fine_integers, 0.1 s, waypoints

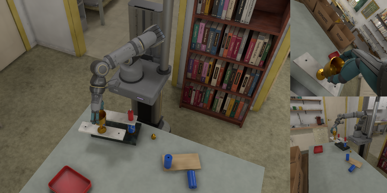R 513 75 1046, -1 0 -100, 98 18 -1, 51, tips 12 7 105, 18 70 105, 3 70 105. Base. Camera 1100 560 1954, -63 -28 -73, -41 91 0
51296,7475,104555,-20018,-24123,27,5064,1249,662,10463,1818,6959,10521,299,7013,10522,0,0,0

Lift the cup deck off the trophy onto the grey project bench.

53389,7293,98714,-20094,-24134,34,3596,1549,4610,9399,1674,4200,9920,333,5359,10120,50,-11,0
